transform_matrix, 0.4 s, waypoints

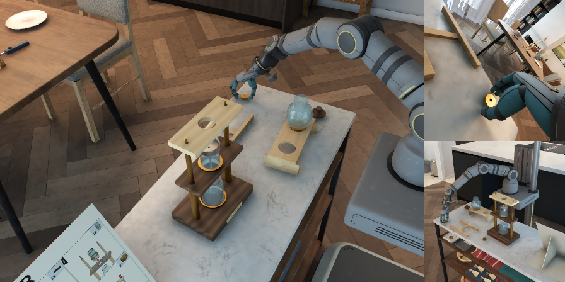R 630 -175 15, 0 0 -100, 94 33 0, 37, tips 13 16 104, 18 64 105, 3 66 105. Base. Camera 118 792 843, 41 -60 -69, -85 -52 -5
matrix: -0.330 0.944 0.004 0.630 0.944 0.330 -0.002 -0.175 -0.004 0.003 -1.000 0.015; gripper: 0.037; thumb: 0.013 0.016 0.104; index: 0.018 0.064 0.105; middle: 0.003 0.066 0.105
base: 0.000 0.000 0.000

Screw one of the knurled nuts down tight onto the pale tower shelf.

matrix: -0.320 0.948 0.001 0.630 0.948 0.320 -0.001 -0.176 -0.001 0.000 -1.000 0.015; gripper: 0.033; thumb: 0.013 0.018 0.104; index: 0.018 0.061 0.105; middle: 0.003 0.062 0.105
